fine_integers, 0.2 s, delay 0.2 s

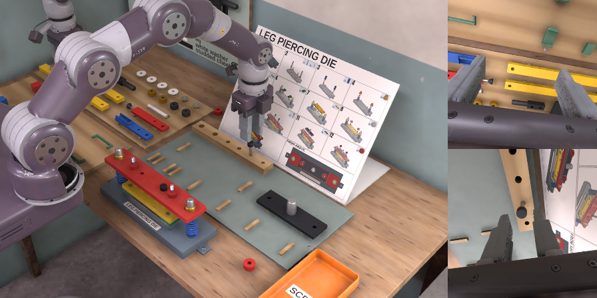R 562 -254 93, -1 0 -100, 100 -1 -1, 30. L 371 217 157, 1 0 -100, 0 100 0, 94. Base. Camera -305 -1026 934, 56 56 -61, 70 -71 0
56152,-25434,9258,-22285,-22062,109,3048,37104,21718,15651,-19,31345,26,9400,0,0,0

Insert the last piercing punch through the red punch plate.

56028,-25447,7019,-22287,-22067,102,3048,37069,21718,15662,-19,31344,43,9400,5,0,-1
